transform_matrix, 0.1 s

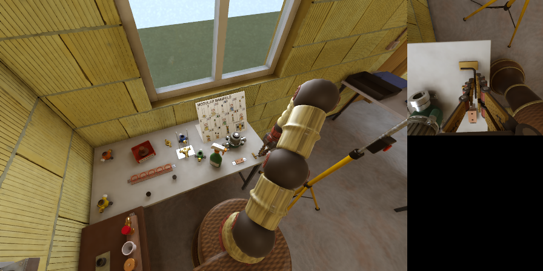R 397 -420 39, 1 15 -99, -100 2 -1, 4. Base. Camera 46 156 946, 57 -23 -79, -38 -93 0
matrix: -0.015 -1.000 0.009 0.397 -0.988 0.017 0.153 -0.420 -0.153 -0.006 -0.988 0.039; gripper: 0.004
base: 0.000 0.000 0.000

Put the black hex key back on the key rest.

matrix: -0.013 -1.000 0.025 0.397 -0.987 0.017 0.161 -0.421 -0.161 -0.022 -0.987 0.033; gripper: 0.000
